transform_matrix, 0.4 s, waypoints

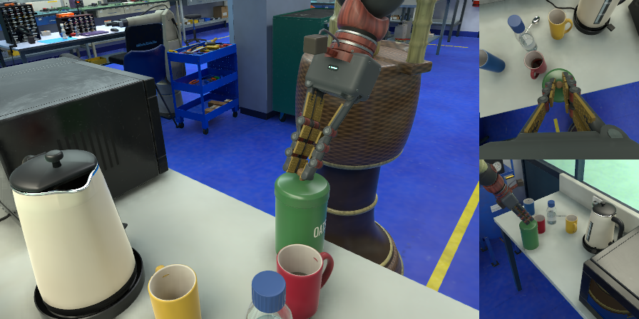R 551 503 176, 47 9 -88, 24 -97 3, 15. Camera 838 910 453, -35 -81 -47, -91 42 -4
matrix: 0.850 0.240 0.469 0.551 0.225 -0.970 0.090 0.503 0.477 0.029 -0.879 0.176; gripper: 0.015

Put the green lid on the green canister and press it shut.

matrix: 0.851 0.240 0.466 0.551 0.222 -0.970 0.094 0.503 0.475 0.024 -0.880 0.171; gripper: 0.030
